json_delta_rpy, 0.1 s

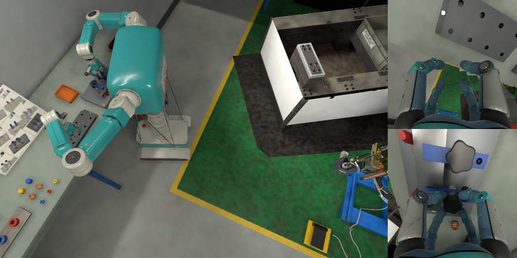R 315 -103 97, -1 0 -100, 51 -86 -1, 34, tips 0 -24 123, 24 0 123, 0 23 123, -23 0 123. L 359 344 138, 0 -1 -100, 70 -71 1, 41, tips 0 27 123, 27 0 123, 0 -27 123, -27 0 123. Base. Camera -320 796 1298, 2 -40 -92, -100 -2 -1

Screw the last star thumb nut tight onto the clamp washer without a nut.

{"right": {"position": {"x": -0.3, "y": -0.2, "z": -0.8}, "rotation": {"roll": 0.0, "pitch": 0.0, "yaw": 12.1}, "grip": 0.34, "thumb": {"thumb_x": 0.0, "thumb_y": -2.5, "thumb_z": 0.7}, "index": {"index_x": 2.9, "index_y": 0.0, "index_z": 0.6}, "middle": {"middle_x": 0.0, "middle_y": 3.7, "middle_z": 0.5}, "ring": {"ring_x": -2.5, "ring_y": 0.0, "ring_z": 0.6}}}
